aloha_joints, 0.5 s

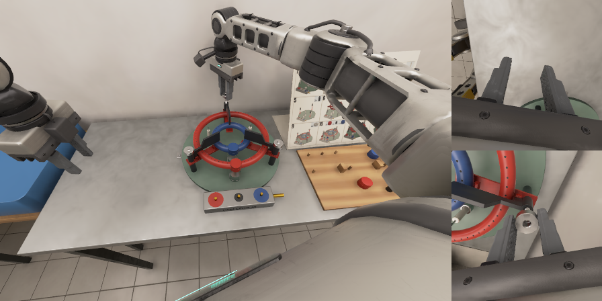R joints 84 23 -83 45 82 -90 -85, 606 -228 993, 0 0 -100, 96 29 0, 27. L joints 88 47 -85 105 89 -94 124, 435 193 1031, 0 0 -100, 91 -41 0, 38. Torso joints 475. Base. Head -22 52. Camera 110 -28 1341, 58 -23 -78, -37 -93 0
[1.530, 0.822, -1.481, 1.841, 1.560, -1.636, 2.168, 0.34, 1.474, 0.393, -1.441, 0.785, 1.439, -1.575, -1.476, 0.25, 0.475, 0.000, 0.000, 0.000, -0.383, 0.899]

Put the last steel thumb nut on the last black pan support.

[1.530, 0.822, -1.481, 1.841, 1.560, -1.636, 2.168, 0.34, 1.457, 0.394, -1.441, 0.780, 1.433, -1.558, -1.481, 0.18, 0.475, 0.000, 0.000, 0.000, -0.383, 0.899]
